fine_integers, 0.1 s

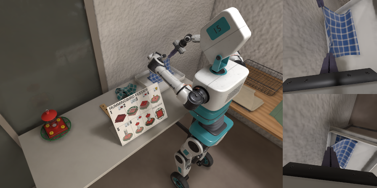R 680 -265 169, 48 29 -83, -87 2 -49, 2. L 684 -29 155, 54 -30 -79, -82 1 -57, 2. Base. Camera -314 923 1120, 56 -46 -69, -64 -77 0
68012,-26536,16866,-18685,17563,-2106,190,68404,-2886,15523,-18598,20703,-9074,193,0,0,0

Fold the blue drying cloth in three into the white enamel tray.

68886,-26535,16050,-18575,17388,-2340,0,69295,-2885,14717,-18525,20652,-9139,46,-4,0,0
